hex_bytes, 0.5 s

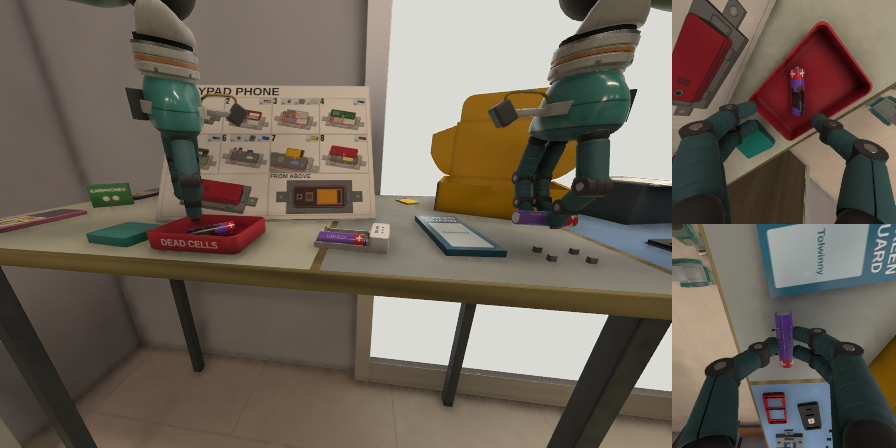R 263 76 268, 2 100 -2, 15 1 99, 11, tips 0 -13 144, 12 15 146, -12 16 145. L -210 67 319, -14 98 16, 55 21 -81, 60, tips 0 40 145, 12 -37 147, -12 -38 146. Base. Head 4 18. Camera 133, 0 32 95, 100 0 0

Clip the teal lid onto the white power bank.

E298A46D186B71E8B3FFF8008008008008008008008008004E857484D67D8CFF4871B800800800800800800800800800800800800800800
